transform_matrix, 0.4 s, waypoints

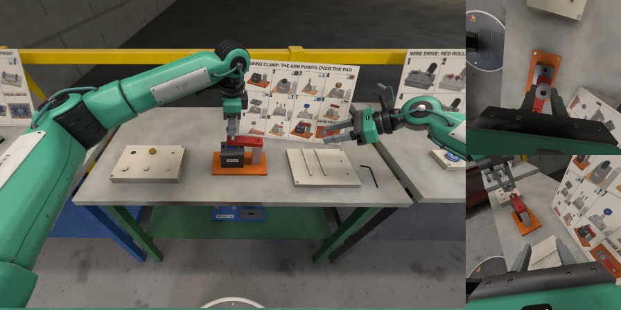R 605 -302 981, 34 74 -58, 91 -42 0, 52. L 621 2 990, 0 1 -100, 100 4 0, 30. Base. Head 0 46. Camera 136 -3 1374, 69 0 -72, 0 -100 0
right matrix: 0.241 0.910 0.338 0.605 0.526 -0.415 0.743 -0.302 0.816 -0.001 -0.578 0.981; gripper: 0.052
left matrix: -0.040 0.999 -0.002 0.621 0.999 0.040 0.011 0.002 0.011 -0.001 -1.000 0.990; gripper: 0.030
base: 0.000 0.000 0.000
head: 0.000 0.802

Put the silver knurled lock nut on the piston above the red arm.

right matrix: 0.240 0.909 0.340 0.605 0.527 -0.416 0.741 -0.306 0.815 0.001 -0.580 0.981
left matrix: -0.040 0.999 0.000 0.621 0.999 0.040 0.007 -0.004 0.007 0.000 -1.000 0.989; gripper: 0.000
base: 0.000 0.000 -0.001
